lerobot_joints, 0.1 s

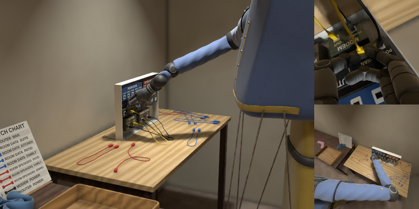R joints 11 80 -39 108 -17 -33 41, 742 -646 1002, 72 -13 -68, 53 74 42, 0, tips 0 -25 164, 15 3 173, -15 -25 119. Torso joints 916. Base. Camera 290 1586 1573, 12 -96 -23, -99 -12 0
{"j1.pos": 11.3, "j2.pos": 79.9, "j3.pos": -38.5, "j4.pos": 107.7, "j5.pos": -16.8, "j6.pos": -32.8, "j7.pos": 40.9, "grip.pos": 0, "thumb_x.pos": 0.0, "thumb_y.pos": -24.6, "thumb_z.pos": 164.5, "index_x.pos": 15.2, "index_y.pos": 2.8, "index_z.pos": 172.9, "middle_x.pos": -15.2, "middle_y.pos": -25.4, "middle_z.pos": 118.8, "t1.pos": 915.5, "forward.pos": 0.0, "left.pos": 0.0, "turn_left.pos": 0.0}

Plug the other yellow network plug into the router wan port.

{"j1.pos": 11.7, "j2.pos": 79.2, "j3.pos": -38.3, "j4.pos": 106.5, "j5.pos": -16.3, "j6.pos": -31.9, "j7.pos": 39.9, "grip.pos": 0, "thumb_x.pos": 0.0, "thumb_y.pos": -3.5, "thumb_z.pos": 155.9, "index_x.pos": 15.2, "index_y.pos": -11.2, "index_z.pos": 164.9, "middle_x.pos": -15.2, "middle_y.pos": -25.4, "middle_z.pos": 118.6, "t1.pos": 915.5, "forward.pos": 0.0, "left.pos": -0.1, "turn_left.pos": 0.0}
